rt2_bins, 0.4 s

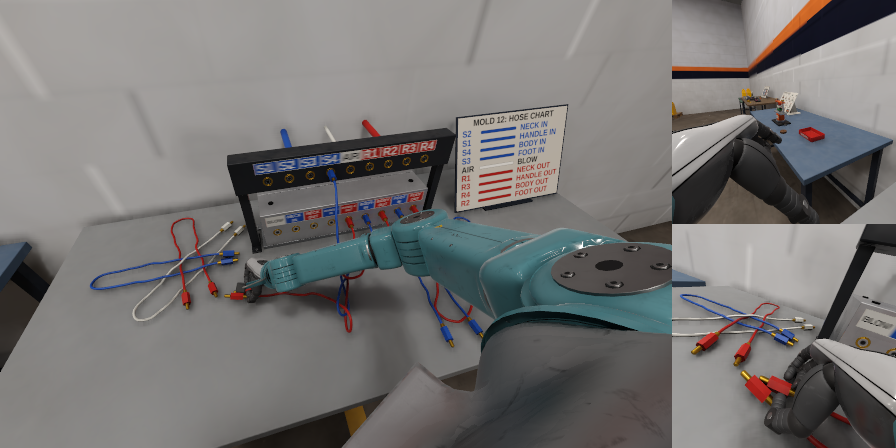R 584 -174 822, 20 42 -89, 93 -37 3, 13, tips 18 27 105, 17 67 108, 6 43 74. L 393 476 1065, 68 -21 -70, -52 -82 -25, 72, tips 15 12 123, 16 -106 124, 6 -44 74. Base. Head -42 42. Camera 105 -56 1449, 55 -50 -67, -67 -74 0

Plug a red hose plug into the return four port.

0 128 128 128 126 121 129 216 128 127 129 128 128 128 128 128 128 128 128 128 128 128 128 64 128 128 128 128 128 128 128 128 128 128 128 128 128 128
